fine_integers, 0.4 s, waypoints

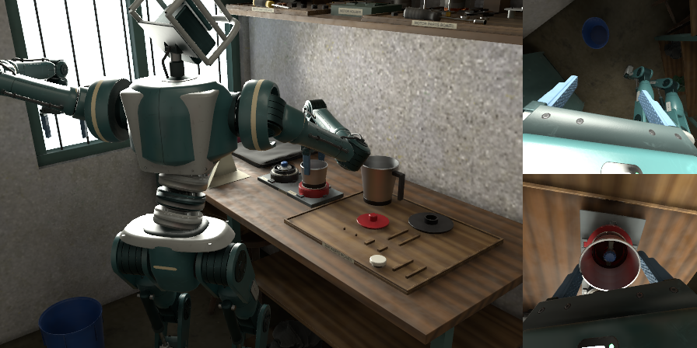R 479 -288 111, -1 1 -100, -94 34 1, 93. L 195 476 285, -1 0 -100, 17 -99 0, 110. Base. Camera -1211 -536 779, 90 23 -38, 24 -97 -3
47929,-28804,11084,18058,-25670,-149,9318,19546,47550,28488,-31260,-2686,102,11000,0,0,0

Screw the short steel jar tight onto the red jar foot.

47925,-28799,11085,17741,-25909,-72,10519,19549,47554,28488,-31260,-2687,104,11000,-2,-18,-2
